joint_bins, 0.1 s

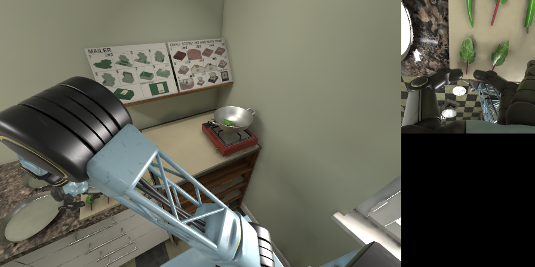R joints -54 34 -12 97 5 52 124, 547 469 53, 0 -6 -100, 11 -99 6, 21, tips 0 -23 158, 30 124 157, 0 21 161, -30 124 157. Torso joints 472. Camera 16 165 725, 70 -35 -63, -45 -89 0

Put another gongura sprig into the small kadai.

128 129 128 129 129 125 128 34 128 128 128 128 128 128 128 128 128 128 128 128 128
